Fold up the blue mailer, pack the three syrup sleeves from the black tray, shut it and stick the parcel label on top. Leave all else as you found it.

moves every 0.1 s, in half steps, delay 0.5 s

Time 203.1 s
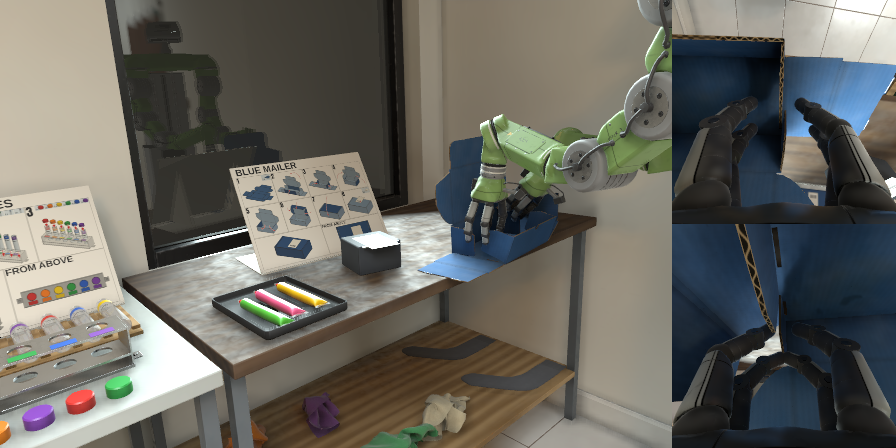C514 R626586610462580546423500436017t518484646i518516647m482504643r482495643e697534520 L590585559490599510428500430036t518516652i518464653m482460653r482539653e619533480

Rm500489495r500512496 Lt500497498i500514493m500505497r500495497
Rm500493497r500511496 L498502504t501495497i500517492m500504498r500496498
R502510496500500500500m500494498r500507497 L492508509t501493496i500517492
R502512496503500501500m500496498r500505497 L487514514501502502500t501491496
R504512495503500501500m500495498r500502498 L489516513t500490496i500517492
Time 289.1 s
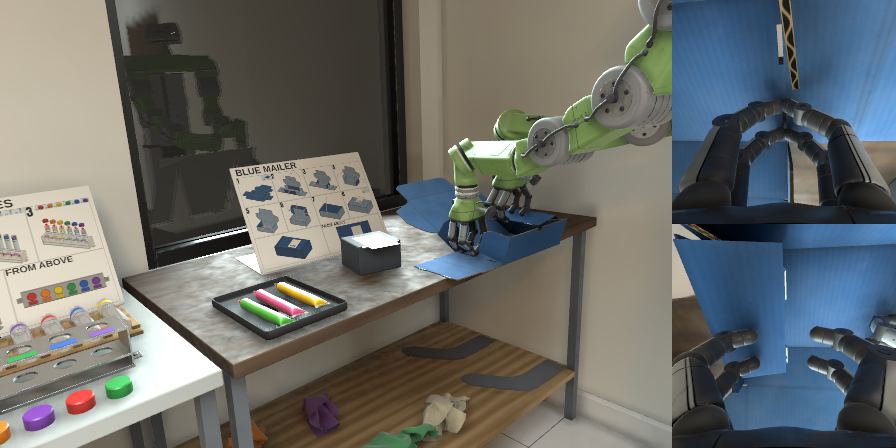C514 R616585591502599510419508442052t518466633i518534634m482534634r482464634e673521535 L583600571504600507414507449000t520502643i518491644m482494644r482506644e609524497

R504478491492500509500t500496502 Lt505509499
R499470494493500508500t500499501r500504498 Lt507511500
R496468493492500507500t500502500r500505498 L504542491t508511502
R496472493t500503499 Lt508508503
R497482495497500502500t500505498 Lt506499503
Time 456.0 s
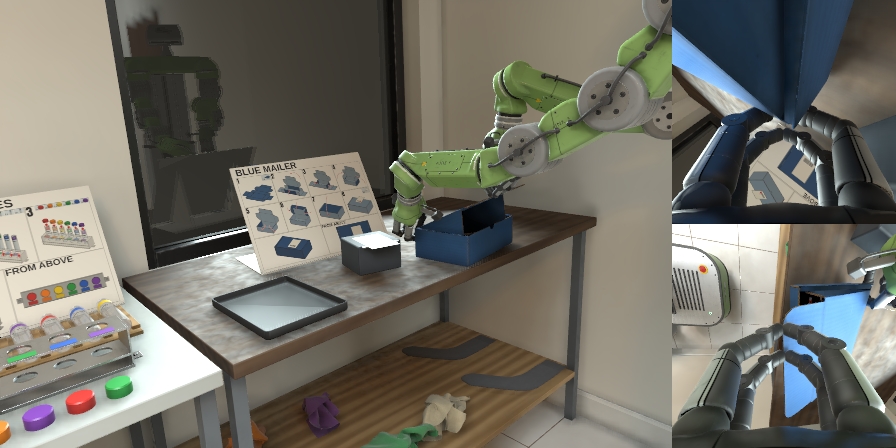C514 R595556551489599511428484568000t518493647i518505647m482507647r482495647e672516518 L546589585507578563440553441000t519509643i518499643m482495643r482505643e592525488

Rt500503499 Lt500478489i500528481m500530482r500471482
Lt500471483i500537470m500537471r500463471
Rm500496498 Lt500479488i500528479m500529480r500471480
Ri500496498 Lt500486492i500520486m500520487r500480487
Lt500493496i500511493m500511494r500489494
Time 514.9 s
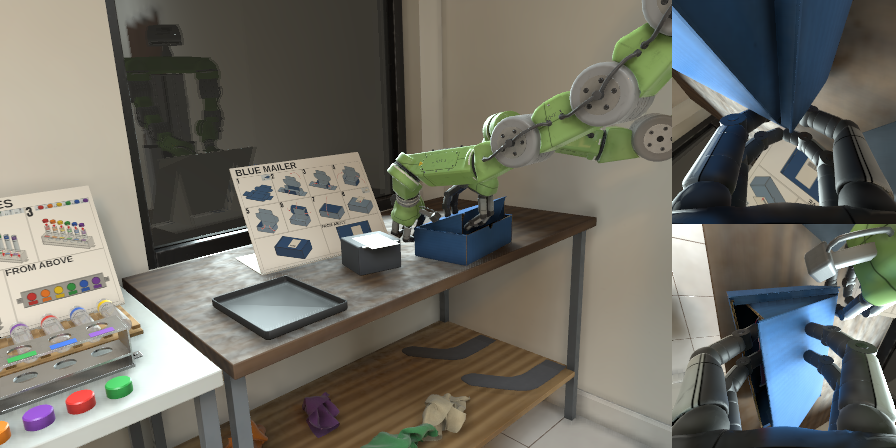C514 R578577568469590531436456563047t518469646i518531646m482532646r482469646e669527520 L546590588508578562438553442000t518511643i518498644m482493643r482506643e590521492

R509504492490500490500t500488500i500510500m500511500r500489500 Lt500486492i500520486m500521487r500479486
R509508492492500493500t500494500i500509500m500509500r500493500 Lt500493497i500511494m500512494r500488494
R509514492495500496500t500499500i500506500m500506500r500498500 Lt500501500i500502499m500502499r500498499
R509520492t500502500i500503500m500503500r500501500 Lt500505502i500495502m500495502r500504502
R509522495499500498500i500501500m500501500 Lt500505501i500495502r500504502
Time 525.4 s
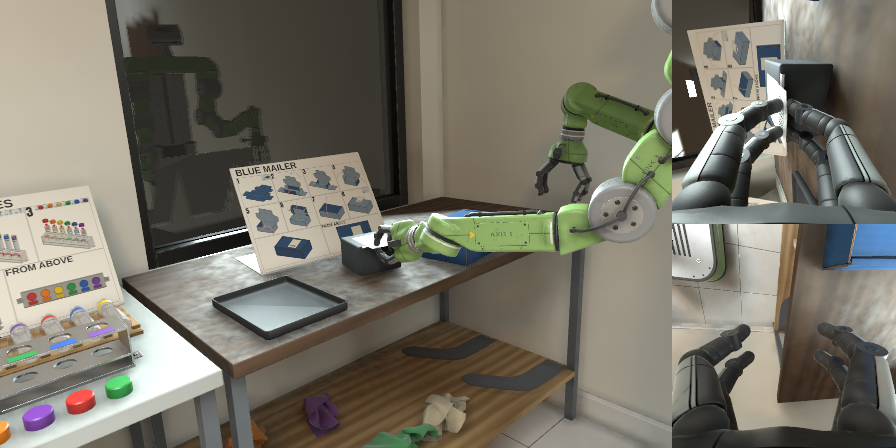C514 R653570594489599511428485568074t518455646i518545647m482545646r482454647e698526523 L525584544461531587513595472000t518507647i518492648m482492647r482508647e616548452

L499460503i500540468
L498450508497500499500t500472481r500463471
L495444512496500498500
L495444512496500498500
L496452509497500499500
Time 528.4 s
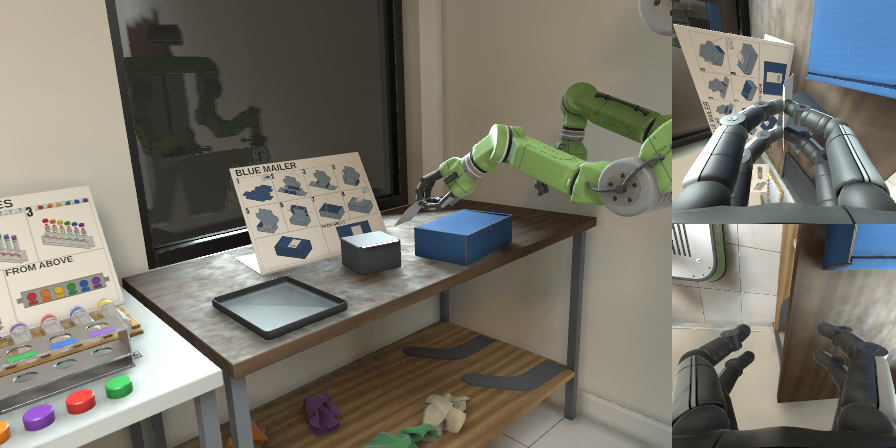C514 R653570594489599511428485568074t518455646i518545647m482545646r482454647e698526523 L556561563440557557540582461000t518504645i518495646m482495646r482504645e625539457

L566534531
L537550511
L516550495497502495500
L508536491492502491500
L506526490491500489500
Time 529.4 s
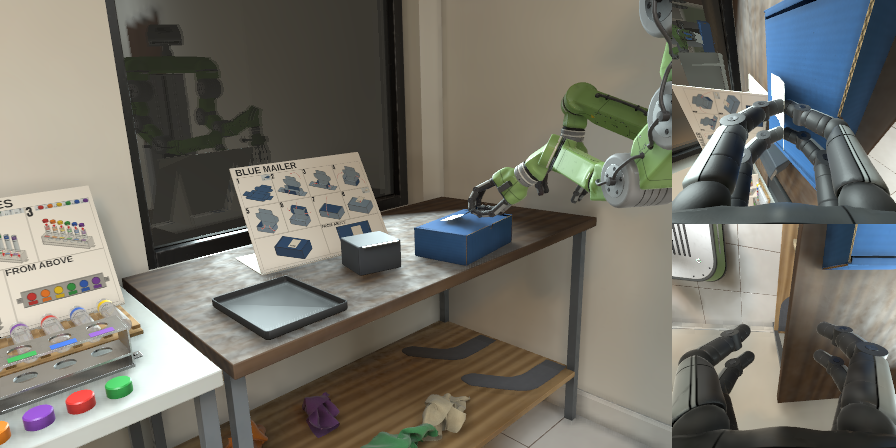C514 R653570594489599511428484568074t518455646i518545647m482545646r482454647e698526523 L591574580442560555544580459000t518504645i518495646m482495646r482505645e631539468

hold
hold
hold
L498500497i500541467m500541467
hold
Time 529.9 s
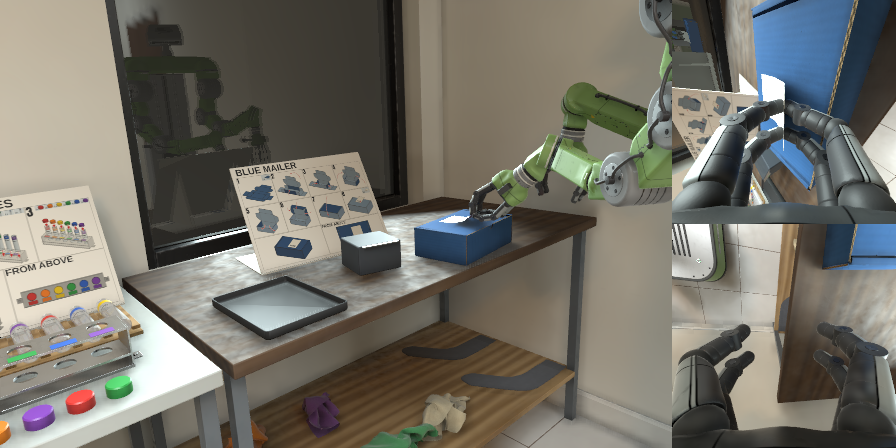C514 R653570594489599511428485568074t518455646i518545647m482545646r482454647e698526523 L592576579444564553547577456000t518504645i518495646m482495646r482505645e631539468

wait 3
L499498498490500490500t500478486i500533477m500533477r500471481
L498496501479500480500t500492496i500513494m500512494r500489495
L497494502476500475500t500501500i500499500m500499500r500500501
L497496502475500473500t500501500r500501500
L495494503474500471500t500502500i500498500m500499500r500502500
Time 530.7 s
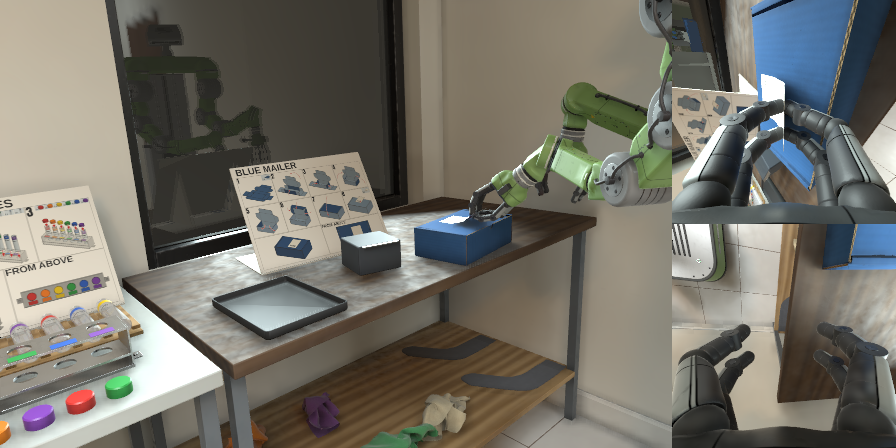C514 R653570594489599511428485568074t518455646i518545647m482545646r482454647e698526523 L592576579444564553547577456000t518504645i518495646m482495646r482505645e631539468

L494494506474500471500t500502499m500499499r500502499
L494496506472500472500t500506500i500494500m500494500r500506500
L492498507472500472500t500514500i500488500m500487500r500514500
L491500508474500471500t500520501i500485500m500485501r500520501
L490502506474500471500t500519500r500520500
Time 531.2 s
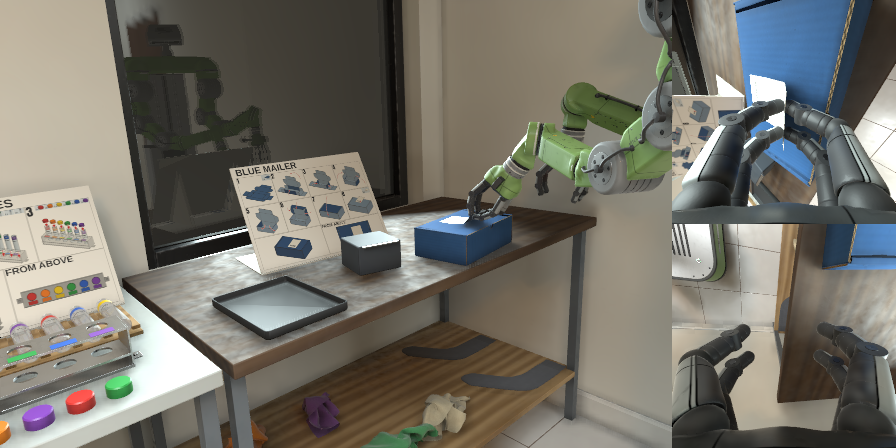C514 R653570594489599511428485568074t518455646i518545647m482545646r482454647e698526523 L591576579456580541558561445000t518506646i518493646m482493646r482506646e628534476

L490504506474500471500t500514500r500515500
L490506506472500472500t500508500m500497500r500509500
L491512508475500473500t500494499i500511497m500512496r500491498
L490514506479500475500t500477494i500528489m500528488r500470491
L493514504487500485500t500466488i500540478m500541477r500455480
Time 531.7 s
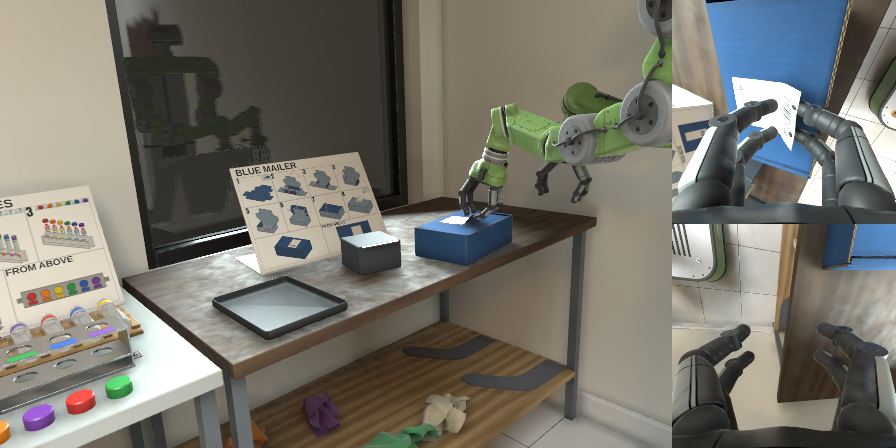C514 R653570594489599511428484568074t518455646i518545647m482545646r482454647e698526523 L590577580478596520569530434020t518519646i518483646m482483646r482518645e621522492

L494512501t500471488i500534479m500534479r500460480
L501524495t500486495i500517491m500518491r500476490
L506536490t500501502i500508497m500509497r500492499
Lt500508505i500499502m500500502r500501503
Lt500511506i500494504m500495504r500506505
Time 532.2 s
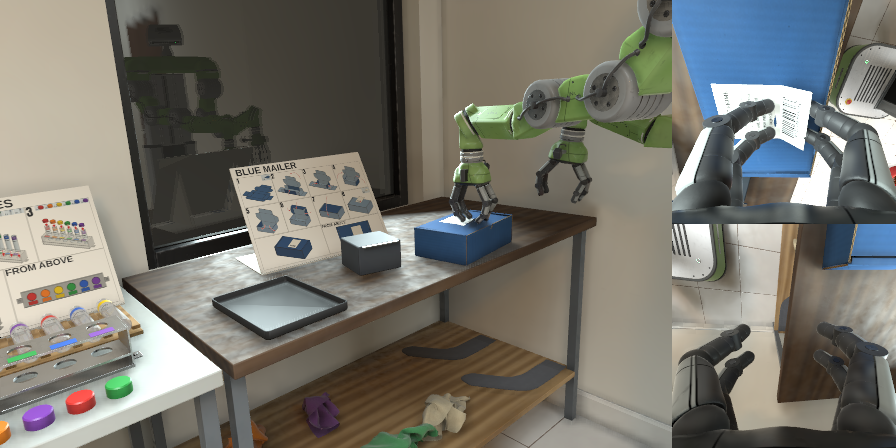C514 R653570594489599511428484568074t518455646i518545647m482545646r482454647e698526523 L588580582503600497573496431022t518525645i518487643m482488643r482523644e610504511

L502534492t500512506i500491505m500492505r500509506
Lt500513506i500490504m500491504r500510506
Lt500510504i500491503m500492503r500508504
Lt500506500i500501500m500500501r500505500
Lt500523499r500510499
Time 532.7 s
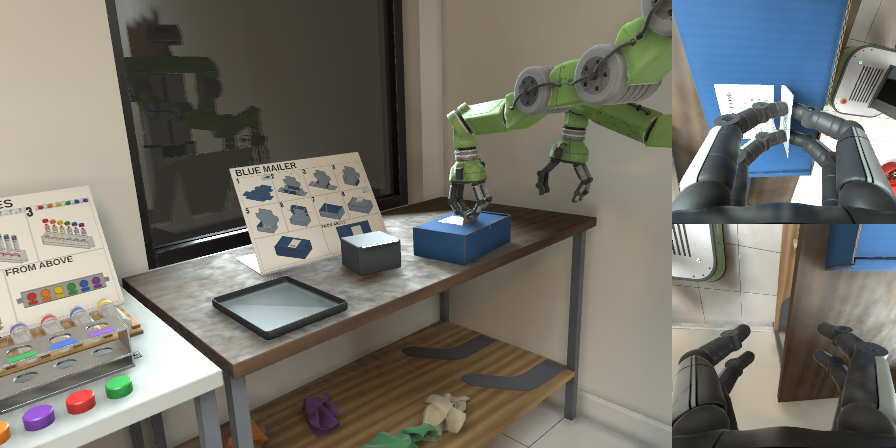C514 R653570594489599511428484568074t518455646i518545647m482545646r482454647e698526523 L587579583505600496572494431000t518510639i518497639m482496639r482509639e608499515

Lt500525499m500501500r500512500
Lt500530499i500497502m500498501r500513500
Lt500529496i500493503m500494503r500515501
Lt500507499r500518501
Lt500494501r500518501
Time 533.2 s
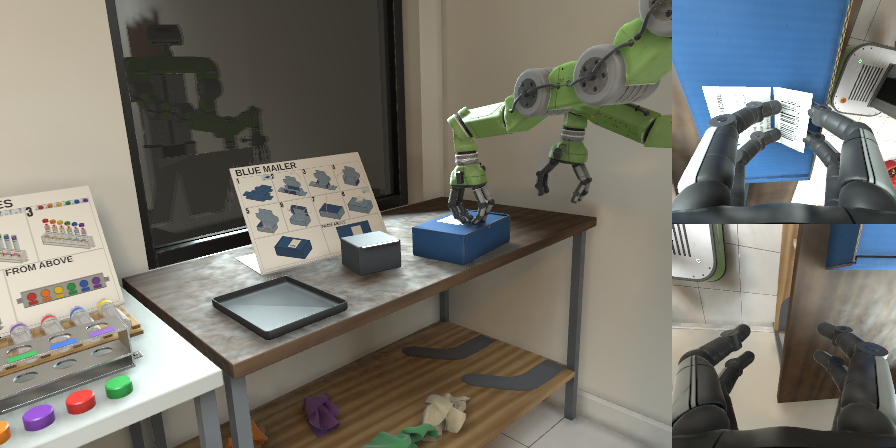C514 R653570594489599511428484568074t518455646i518545647m482545646r482454647e698526523 L588581583505600495572493431020t518526646i518490642m482490642r482521645e608500515

Lt500484502r500518501
hold
Lt500492500r500515499
Lr500509497
Li500495503r500502499
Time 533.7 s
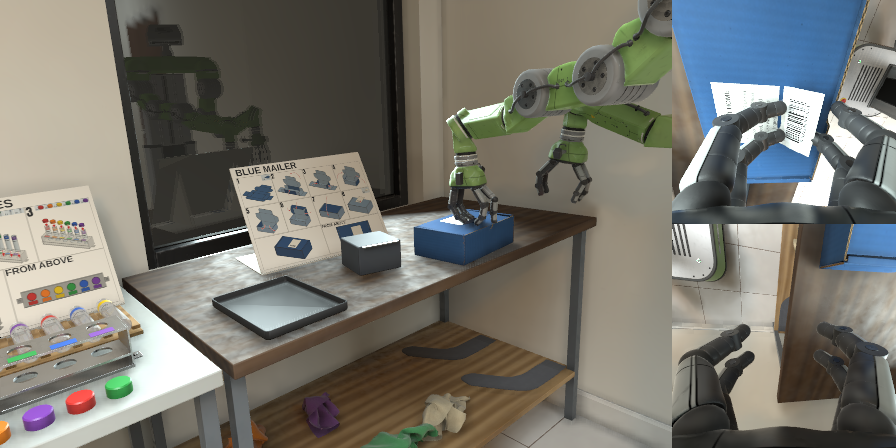C514 R653570594489599511428484568074t518455646i518545647m482545646r482454647e698526523 L587582583505600495572493431050t518561643i518495640m482494640r482531644e608500515

Lm500496503r500499500
Lt500508502r500501503
Lt500511501r500503502
Lt500512501m500495503r500504502
Lt500511500r500506501
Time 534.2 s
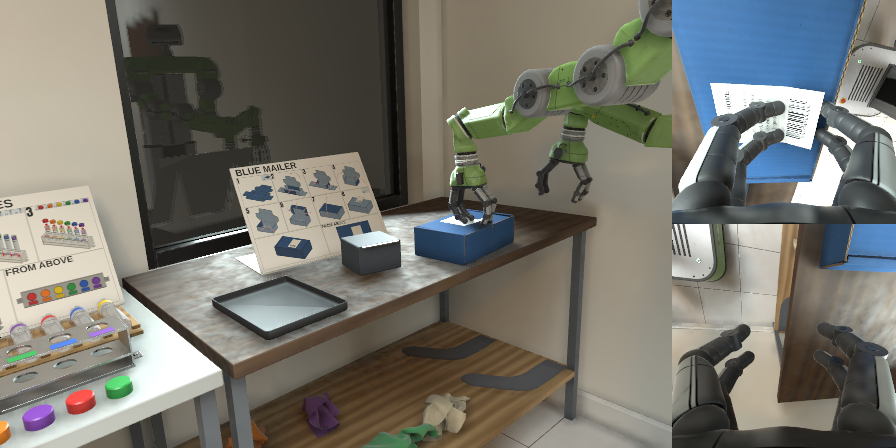C514 R653570594489599511428484568074t518455646i518545647m482545646r482454647e698526523 L588582583505600495572493431035t518544645i518493641m482493641r482548643e608500515

Lt500513499i500494503r500506501
Lt501515498r500506501
Lt501517496r500506501
hold
Lt500503499
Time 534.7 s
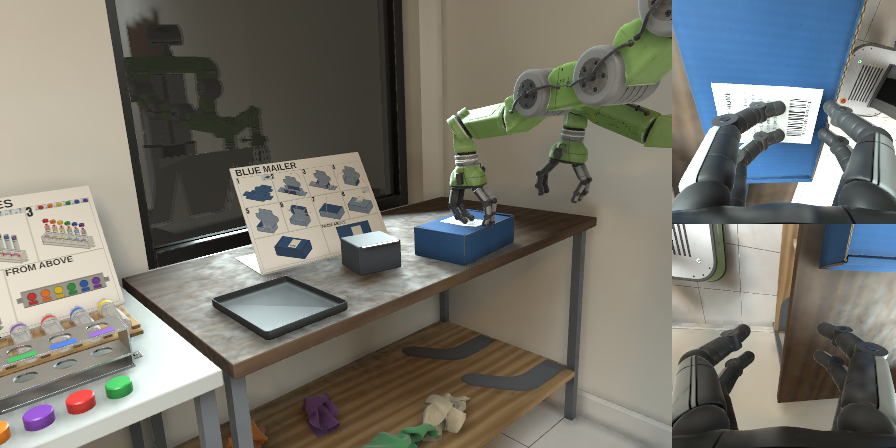C514 R653570594489599511428484568074t518455646i518545647m482545646r482454647e698526523 L587582583505600495572493431042t518552647i518494640m482494641r482552645e608500515

Lt500507499r500505499
Lt500509500r500506499
Lt500510499r500508498
Lt500512498r500510497
Lt500517495r500509497
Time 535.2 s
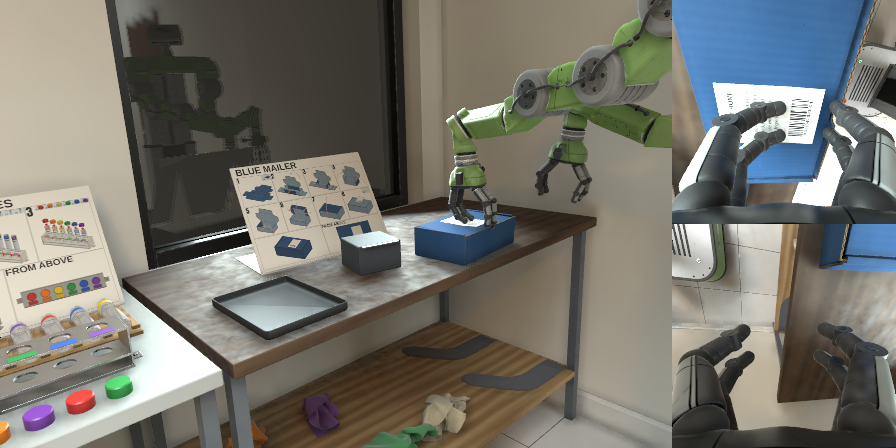C514 R653570594489599511428485568074t518455646i518545647m482545646r482454647e698526523 L587582583505600495572493431049t518560647i518495640m482495640r482558647e608500515

Lt500520493r500509497
Lt500498499r500498501
Lr500494502
Lr500493503
Li500495503m500495503r500495502
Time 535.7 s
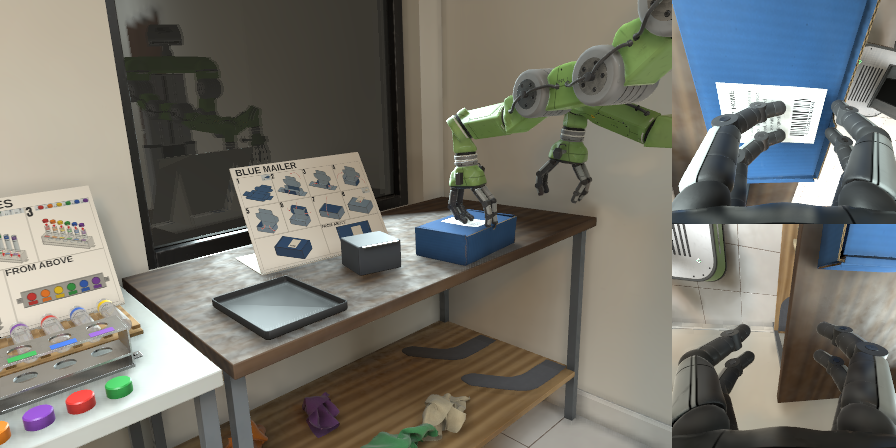C514 R653570594489599511428484568074t518455646i518545647m482545646r482454647e698526523 L587582583505600495572493431051t518561648i518494640m482495640r482561647e608500515

Lr500499501
Lr500504499
Lr500507498
hold
L503508494501500502500t500489500i500473506m500474506r500501499
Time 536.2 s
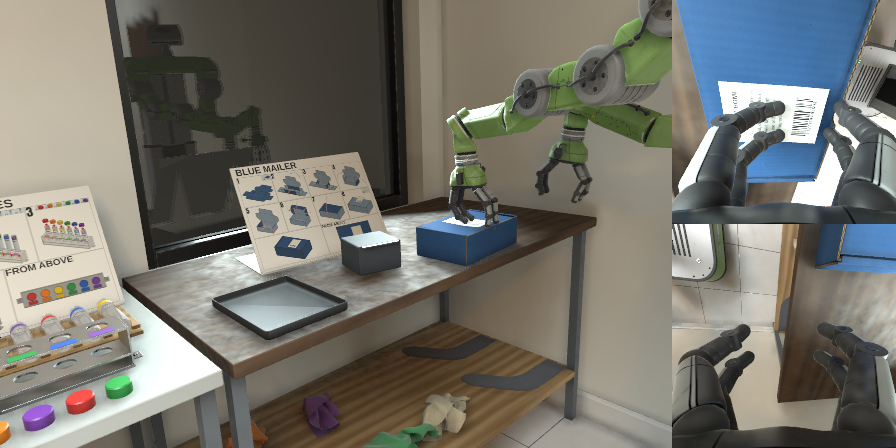C514 R653570594489599511428484568074t518455646i518545647m482545646r482454647e698526523 L588582583505600495572493431053t518562646i518493640m482494641r482558647e608500515

L510494494502506503500t500483500i500472506m500471506r500495499
L513478495506512506500t500480500r500490499e520532475
L506476499509510508500t500485500r500490500e518534471
L498480504511504512500t500489500r500488500
L498494504t500495500m500498500r500488500
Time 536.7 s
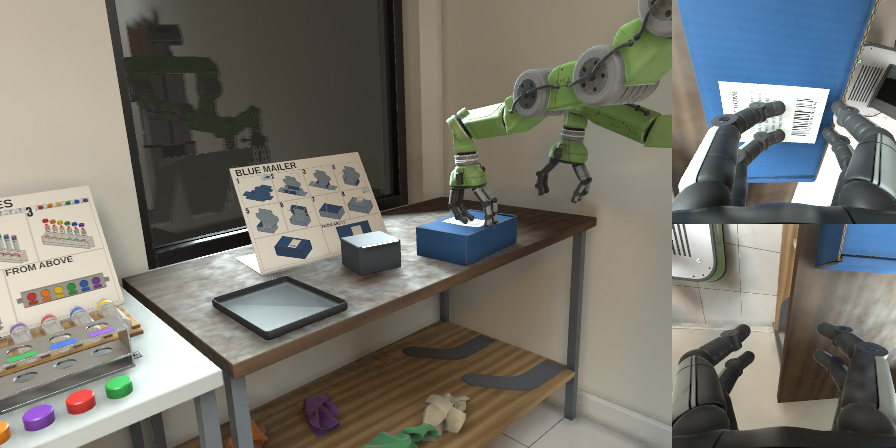C514 R653570594489599511428484568074t518455646i518545647m482545646r482454647e698526523 L587582583505600495572493431052t518561647i518494640m482494640r482558648e608500515

L500510500504502502500t500496500r500488500
L499518498t500494499i500508499m500508499r500493500
L499526498t500481495i500525493m500525493r500478495
L499524498t500501500i500499500m500499500r500497500
L500526496t500506501r500497501
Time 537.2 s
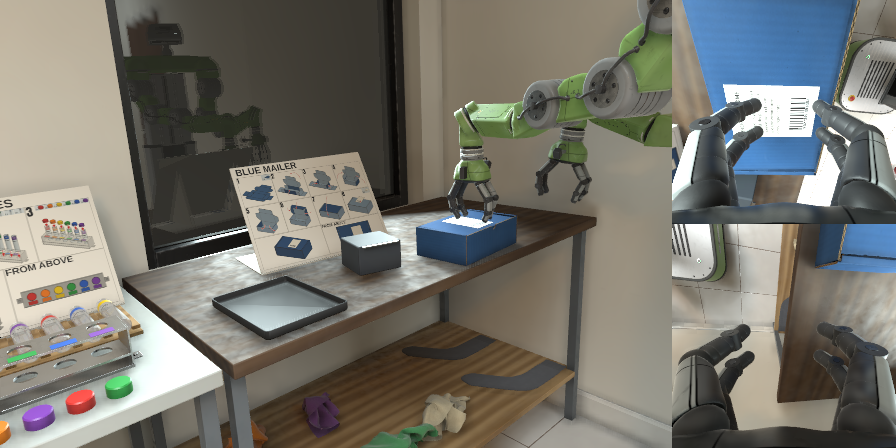C514 R653570594489599511428485568074t518455646i518545647m482545646r482454647e698526523 L589578583499600500568501427055t518538647i518467646m482466646r482547647e612507509

hold
L500522496t500508502i500490502m500489502
L500506496t500507501i500491502m500490502r500500502
L500490496t500507501i500491502m500490502
L491482505i500491502m500490502r500501502
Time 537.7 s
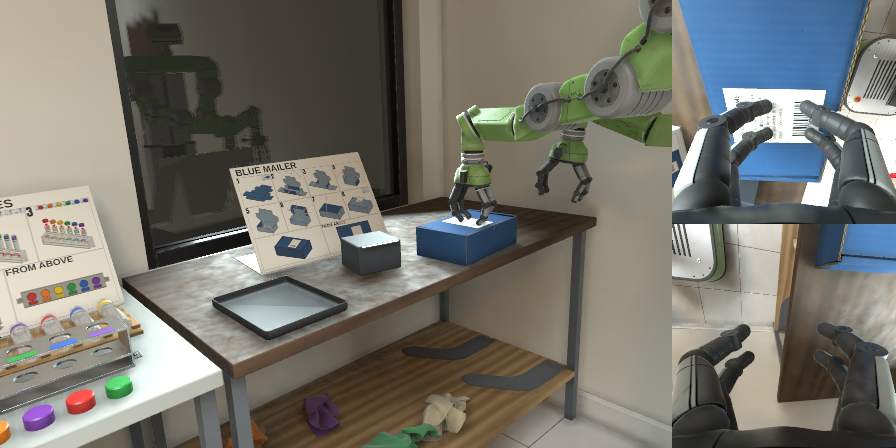C514 R653570594489599511428484568074t518455646i518545647m482545646r482454647e698526523 L588581584498600502568502426027t518523644i518481643m482480643r482533644e612507510

L486480512t500499500i500497501m500496501r500500501
L483490514t500497500i500502500m500502500r500500499
L485504513i500504499m500504499
L491518508t500498500m500504499r500500499
L495524503
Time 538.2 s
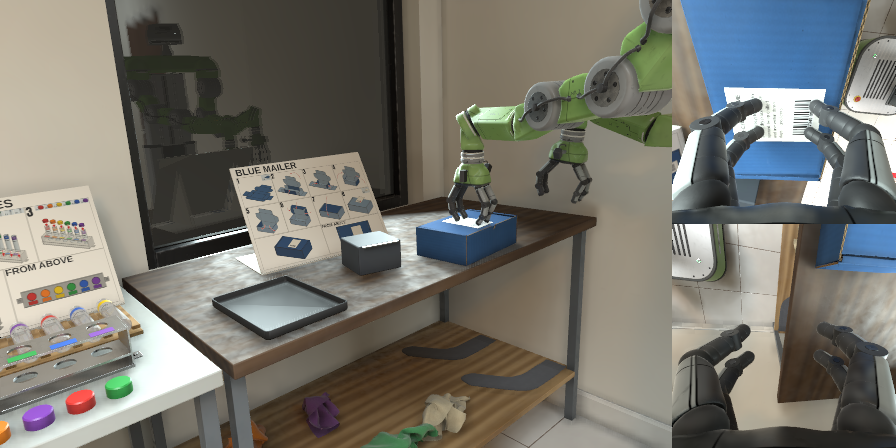C514 R653571594489599511428485568074t518455646i518545647m482545646r482454647e698526523 L588580584499600502568502426055t518536647i518466647m482465647r482534647e612507510

L499524498
L501528495
Li500498501m500499501
Lt500499500r500498501
Li500498501m500499501
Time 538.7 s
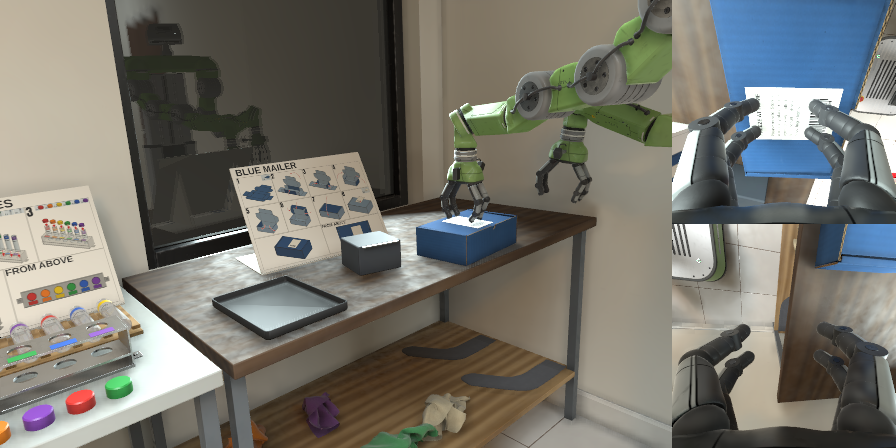C514 R653570594489599511428484568074t518455646i518545647m482545646r482454647e699526523 L584580588498600502568502426054t518535647i518465647m482465647r482534646e609501515

Lt500498500i500497501m500498501
L502530492r500497501
Li500496502r500496502
R498500501 L502524492t500497500m500497502
L503496494i500496502
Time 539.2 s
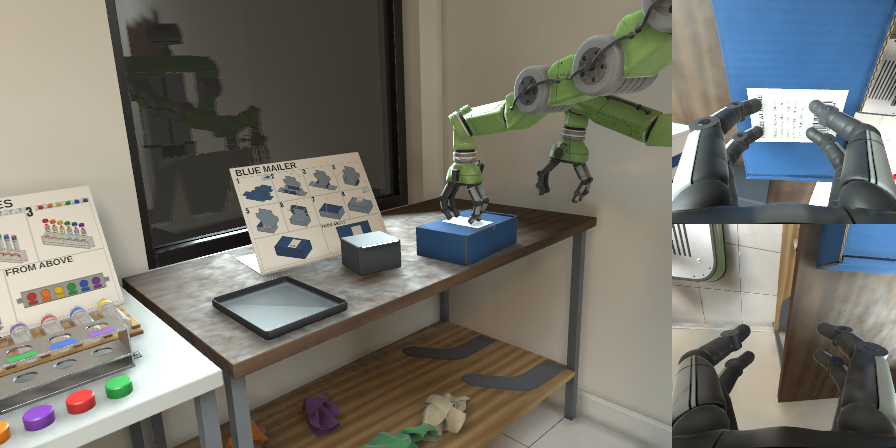C514 R653570594489599511428484568074t518455646i518545647m482545646r482454647e698526523 L584580588498600502568503426052t518535647i518468646m482467646r482536646e608499516

L499468491500498500500t500499500i500496501r500496501
L490450475505500501500t500501500r500499500
L485444451511500503500i500501499m500501499r500501499
L482454425515500505500r500502499e509572412
L473462409517502506500i500502499e508584398
L465472395520502507500e510580388
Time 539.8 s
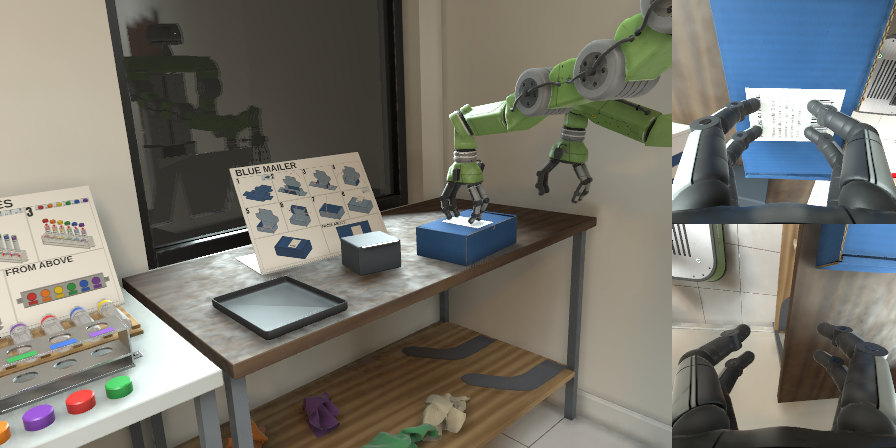C514 R653570594489599511428485568074t518455646i518545647m482545646r482454647e698526523 L584579588498600502568502426052t518533647i518465648m482465648r482533648e609500516

Re498500504 L461476388523502508500e516564380
L460476387524502509500
L461476384524502509500
L465476395520502507500
L482484437
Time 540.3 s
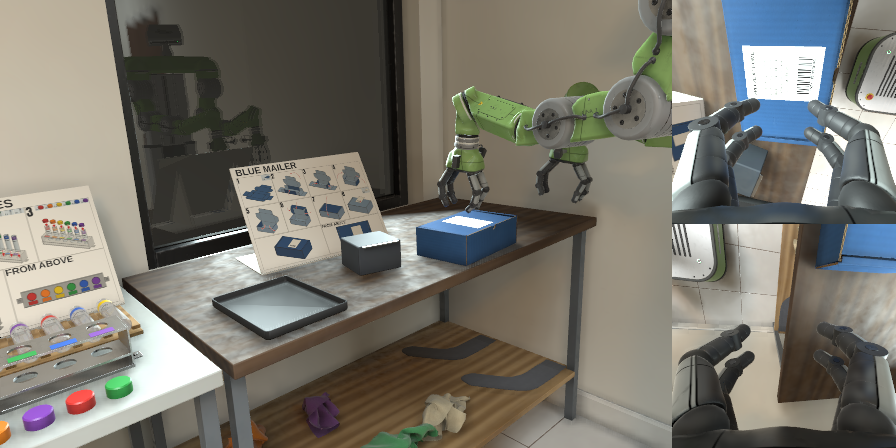C514 R653570594489599511428484568074t518455646i518545647m482545646r482454647e699526523 L579568573494599514567515427052t518534647i518465647m482465647r482534647e611515496

L494494478503500501500
hold
L500502500498500501500
hold
hold
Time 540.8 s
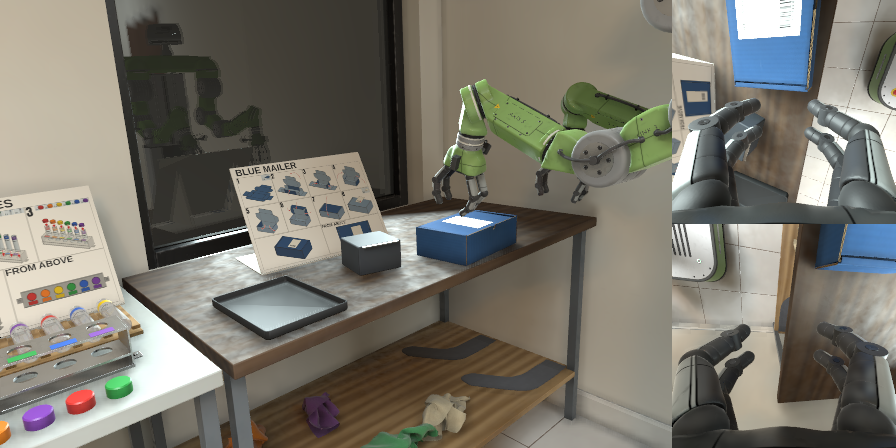C514 R653570594489599511428485568074t518455646i518545647m482545646r482454647e698526523 L569561546488593534564534431052t518534647i518466646m482465647r482534647e617528466

hold
hold
hold
L500500500
hold
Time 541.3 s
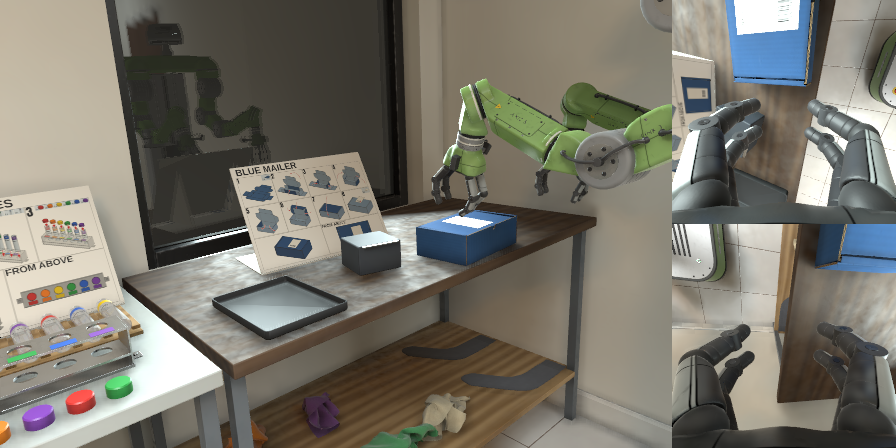C514 R653570594489599511428485568074t518455646i518545647m482545646r482454647e698526523 L569561546487593534564534431052t518534647i518466646m482465647r482534647e618529464

hold
hold
hold
hold
hold
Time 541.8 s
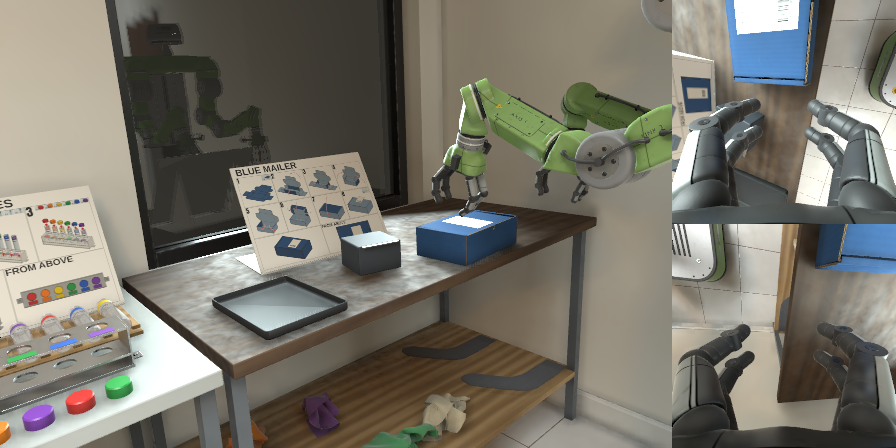C514 R653570594489599511428485568074t518455646i518545647m482545646r482454647e698526523 L569561546487593534564534431052t518534647i518466646m482465647r482534647e618529464

hold
hold
hold
hold
hold
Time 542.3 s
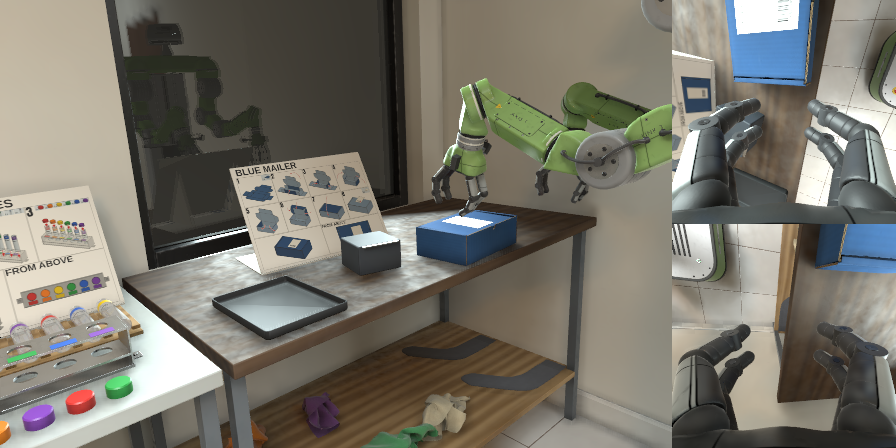C514 R653570594489599511428485568074t518455646i518545647m482545646r482454647e698526523 L569561546487593534564534431052t518534647i518466646m482465647r482534647e618529464

hold
hold
hold
hold
hold
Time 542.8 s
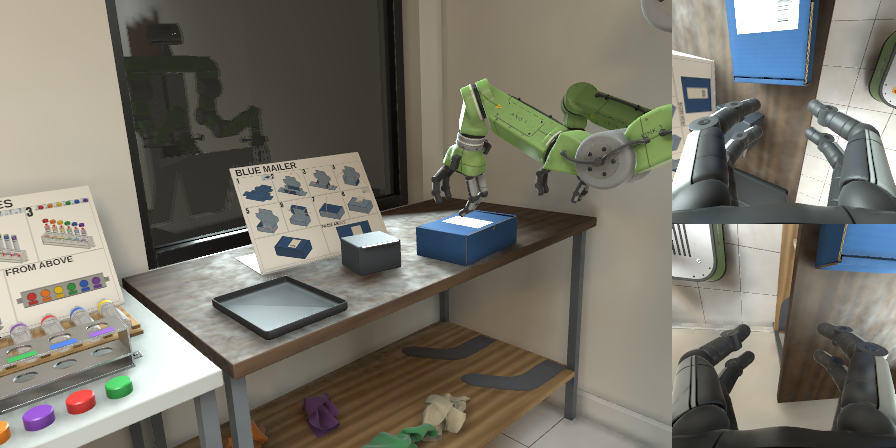C514 R653570594489599511428485568074t518455646i518545647m482545646r482454647e698526523 L569561546487593534564534431052t518534647i518466646m482465647r482534647e618529464

done
